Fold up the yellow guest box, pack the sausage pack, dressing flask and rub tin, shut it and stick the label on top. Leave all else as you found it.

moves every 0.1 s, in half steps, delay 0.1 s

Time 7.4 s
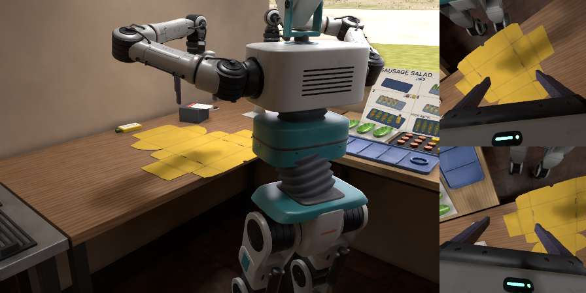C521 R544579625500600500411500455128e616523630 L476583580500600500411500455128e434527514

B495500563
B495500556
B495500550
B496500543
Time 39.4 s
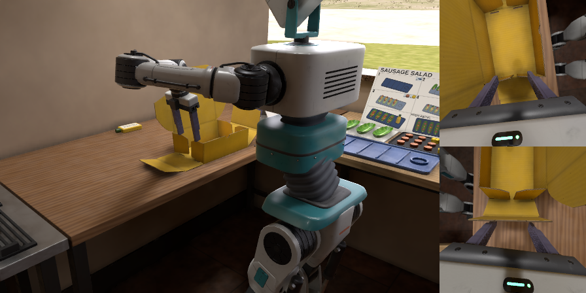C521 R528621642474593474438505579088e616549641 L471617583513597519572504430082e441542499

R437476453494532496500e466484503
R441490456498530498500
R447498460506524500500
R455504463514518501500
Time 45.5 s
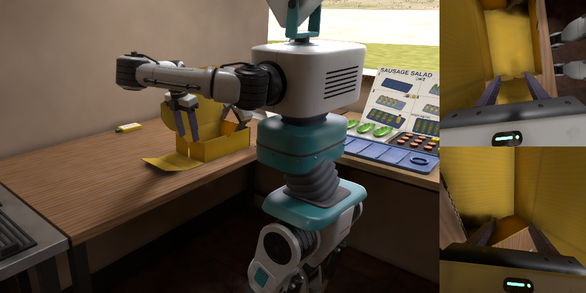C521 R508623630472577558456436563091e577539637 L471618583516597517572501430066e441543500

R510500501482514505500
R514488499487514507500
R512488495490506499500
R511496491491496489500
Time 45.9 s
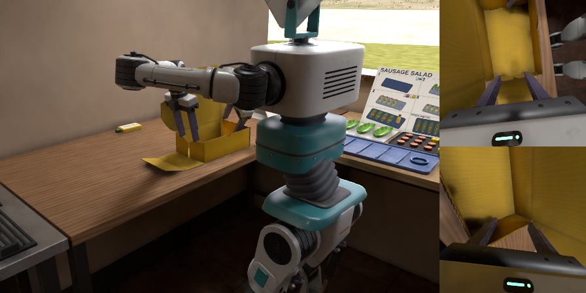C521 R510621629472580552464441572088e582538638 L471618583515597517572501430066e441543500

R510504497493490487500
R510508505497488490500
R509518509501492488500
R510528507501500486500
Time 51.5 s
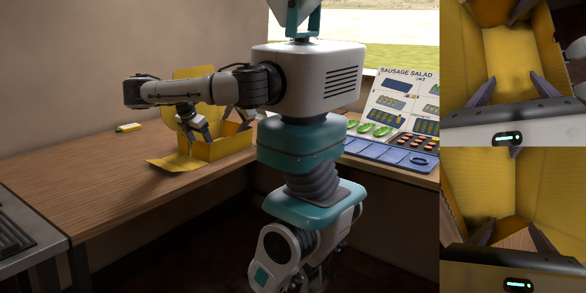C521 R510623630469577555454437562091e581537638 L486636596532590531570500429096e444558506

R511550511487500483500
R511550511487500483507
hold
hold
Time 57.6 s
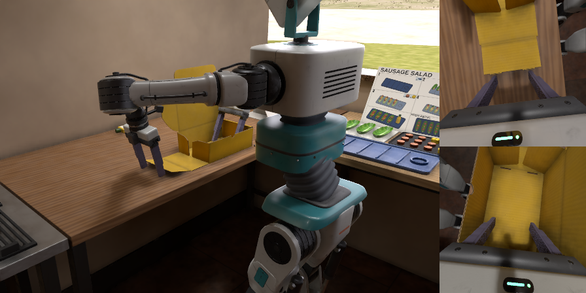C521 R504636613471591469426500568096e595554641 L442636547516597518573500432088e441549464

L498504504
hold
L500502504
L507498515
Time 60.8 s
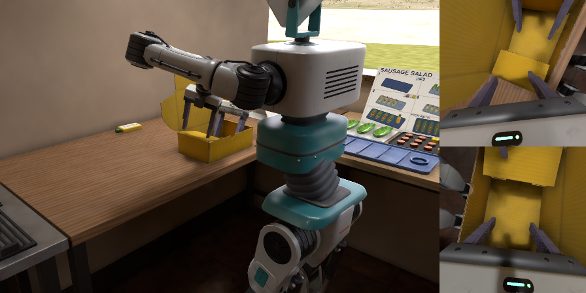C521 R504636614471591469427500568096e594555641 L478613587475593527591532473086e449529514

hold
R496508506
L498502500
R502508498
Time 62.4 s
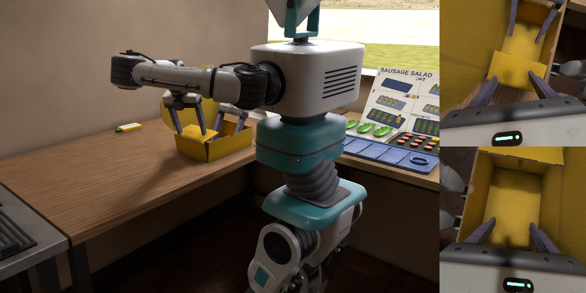C521 R503636615470590467427500568096e595555641 L474614585520593529594490467088e440541494

hold
L498506504
L501508508497498510500
L505512512497496520500
L507516515496496526500
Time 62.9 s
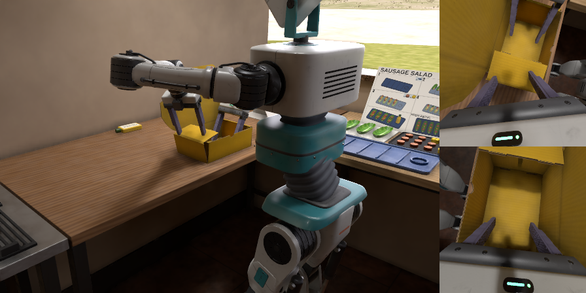C521 R503636615470590468427500568096e595555641 L474614585518594529594492467088e440540495

L503516510496498530500e515472545
L499516508496498528500e515472541
L495514508496498522500
L493512508497498520500
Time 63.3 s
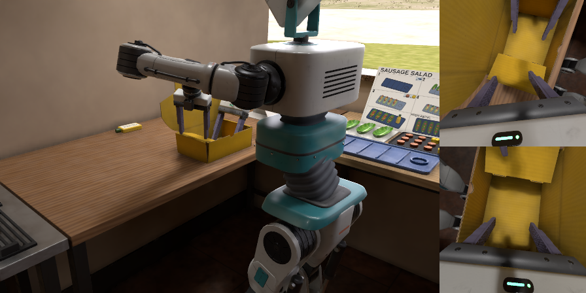C521 R503636615470590467427500568096e595555641 L475616587498596528595511470088e443535504

L493512508497498520500
hold
hold
L494506504500500502500
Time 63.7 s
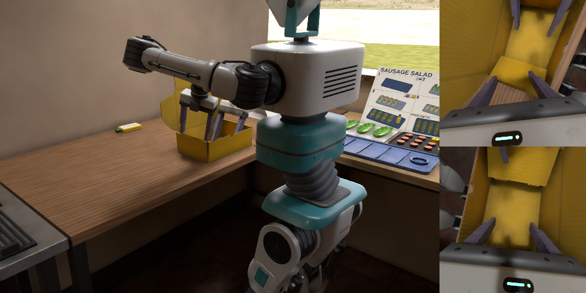C521 R503636615470590467427500568096e595555641 L475618588486596526593522470088e446533510

hold
hold
L496510506498502500500
L499512508496502502500
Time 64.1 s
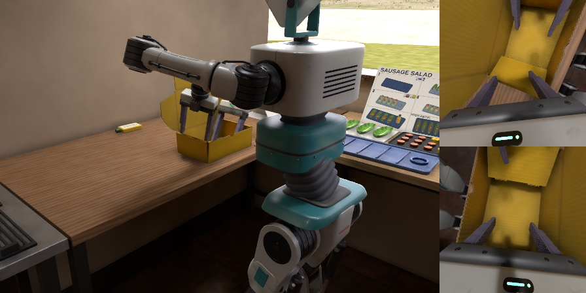C521 R503636615470590467427500568096e595555641 L475618588485595526593522470088e446533510

L495514510497500514500
L489516509500498528500
L485516509504496532500
L485514507506496533500
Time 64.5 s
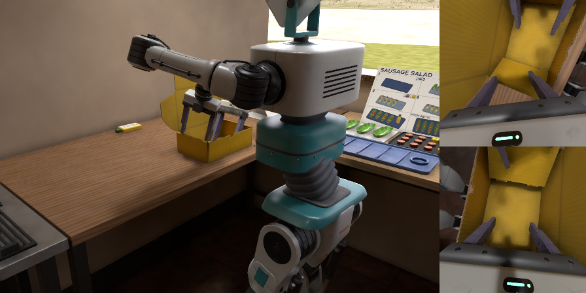C521 R503636615470590467427500568096e595555641 L475619589476594525590532470088e449532515

L483512507510496531500
L483512509512496529500
L485512507514498529500
L486508505512500529500e525504536
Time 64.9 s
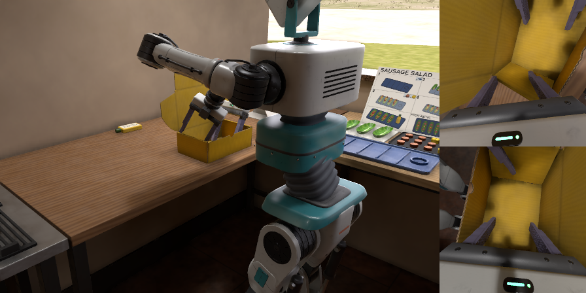C521 R503636615470590467427500568096e595555641 L472621591452582532580556478088e455532526

R512540507 L486506499500510522500e520494524
R513540509 L487504491487518515500
R515540511 L487504487483520511500
R517540513 L479508480483516511500
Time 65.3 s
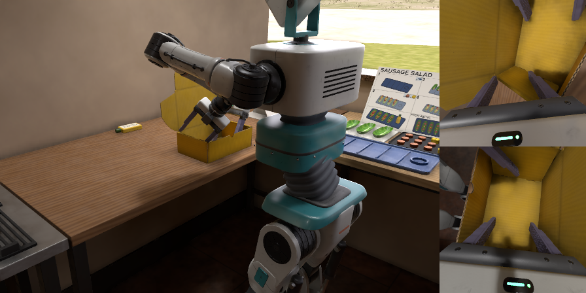C521 R503636615469589467427500568096e596555641 L472621591444574538569567471088e458530528

L476510478485510509500
L474512476485502507500
R515540511 L476524474484494503500
R513540509 L480534476482488499500
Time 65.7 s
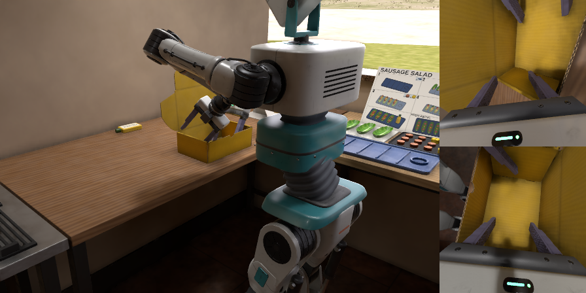C521 R503636615468589466427500568096e596556641 L472620591446574540566567465088e457529527

R512542507 L484538479480484499500
R510542505 L487540481480484499500
L487540483484490501500
L487540483486494497500
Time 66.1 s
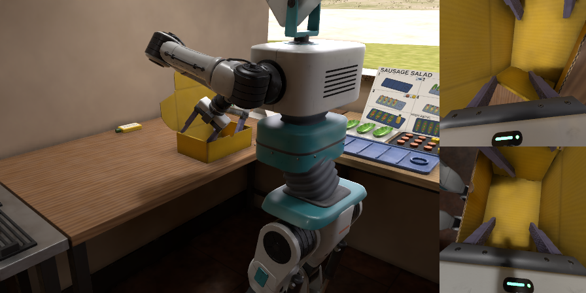C521 R503636615469589467427500568096e595555641 L473623590446578531572562468090e458532530

R510540505
L487538483
L487538483488498493507
hold
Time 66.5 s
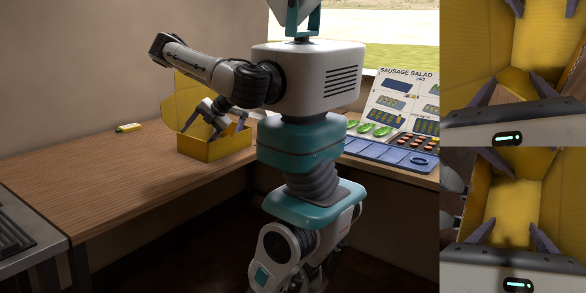C521 R503636615469589467427500568096e595555641 L473624590444577529571563469091e460532531

hold
hold
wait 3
L483524487496502496500
L477512488506506502500
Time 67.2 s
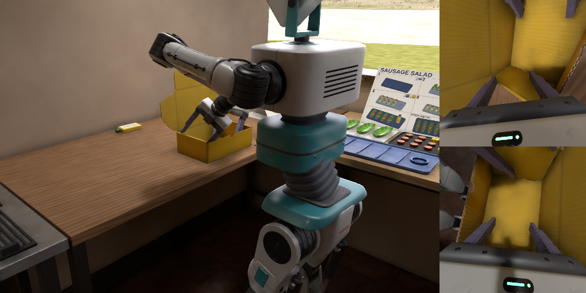C521 R503636615469589467427500568096e595555641 L473624590443577530571564469092e460532532

L475504490507508509500
L473498492501508512500
R513542509 L471498488491508511500
R515544511 L471500480483508509500
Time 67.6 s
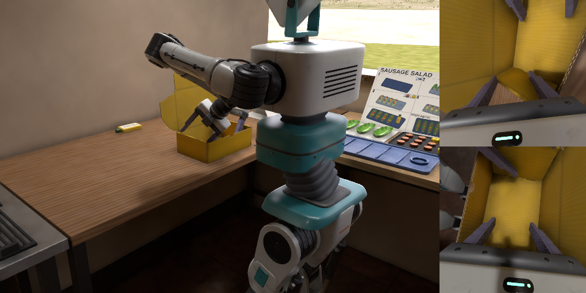C521 R503636615469589467427500568096e595555641 L472622591444572541567568471089e457531528

R519546513 L474502476477506506500
R496502502500500500500 L498504504500498500500
hold
L504504506
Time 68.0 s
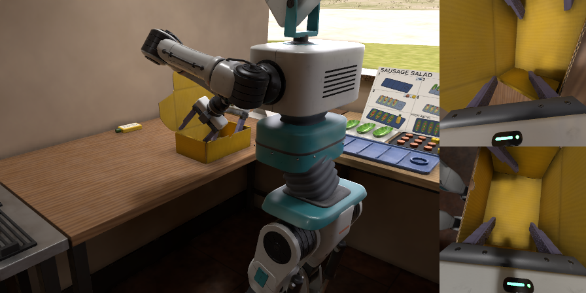C521 R503635615469589466426500568096e596556641 L470621590446573541567567468088e456530526

R502504498502500498500
hold
hold
R504518504
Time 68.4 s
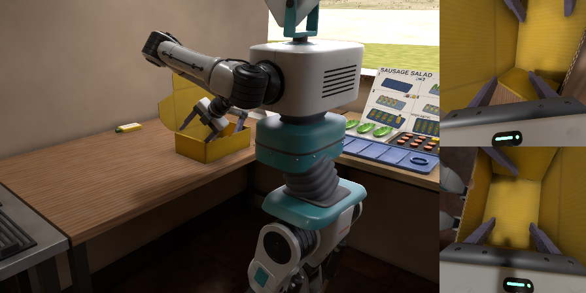C521 R502635615469589466427500568096e595556641 L471621591445573541566568469088e457531527

R506530506 L498504498500498500500
R508534507 L490506495502488498500
L484508493500480498500
R509534509 L485506491494490500500
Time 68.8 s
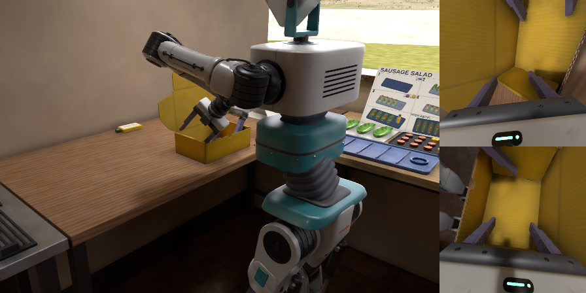C521 R502636615468588465427500568096e596556641 L470622590443573539569568473088e457532528

R511534511 L489504489486508503500
R513534513 L487504485482516505500
R515534515 L483506481481514507500
L483508481485508507500
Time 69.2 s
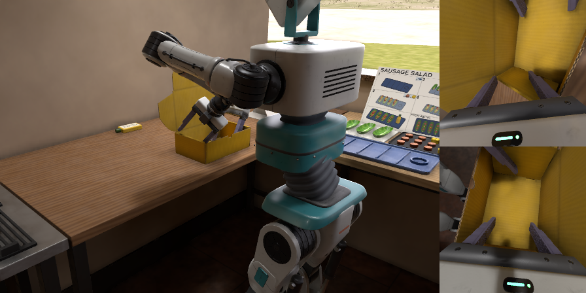C521 R502635615467588465427500568096e596557641 L470621589445575537567566467089e456530527

L481508481
hold
hold
hold
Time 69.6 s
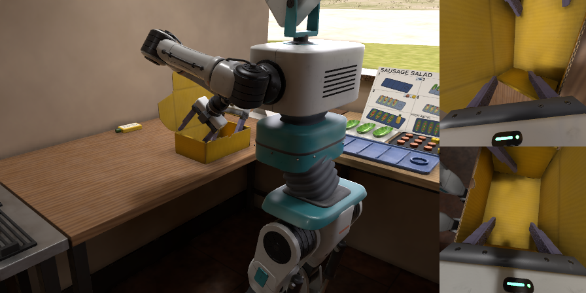C521 R502635615467587464427500568096e597557641 L470621589446575537566566463088e456529526

L483504483
L481500481
L481496481
L481492483
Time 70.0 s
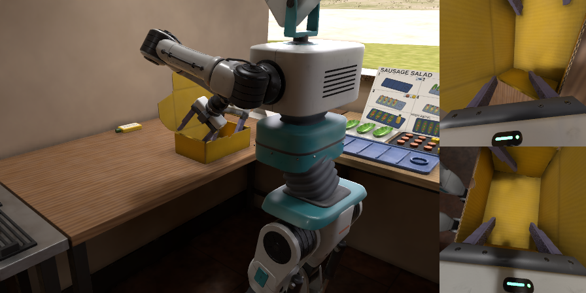C521 R502635615467587464427500568096e597557641 L469621588446575537566566463089e455529525

hold
L489496491
hold
hold
L491508491492500503500
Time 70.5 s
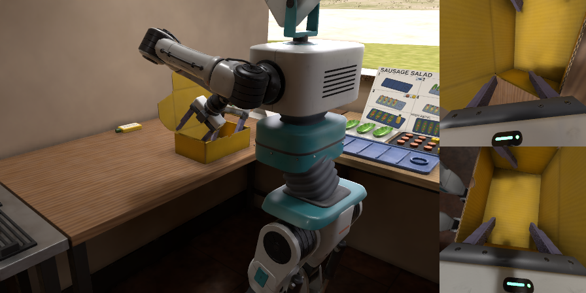C521 R502635615467587464426500568096e597557641 L468620587445575536565566462090e455528524

L493518491490500501500
R511534513 L495526490486498499500e509504513
R511534511 L497532490484494497500
R509534509 L499536490486488495500
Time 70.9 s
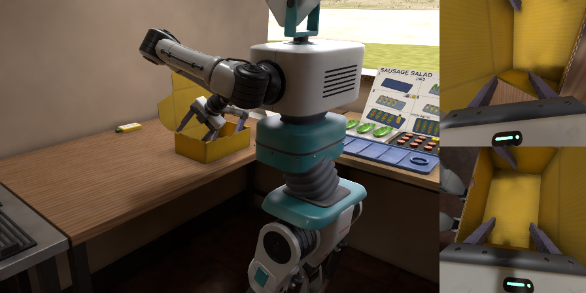C521 R502635615467587464426500568096e596557641 L469622587446577534567564461087e455529525

R508534507 L503536492490486495500
L500536494492490495500
L499534492
hold
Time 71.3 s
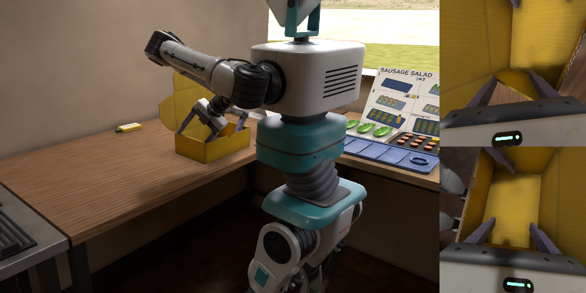C521 R502636615468588465426500568096e596557641 L469624586443577528569564465092e458531529

L499532490491498489500
L499532492491498487506
hold
hold
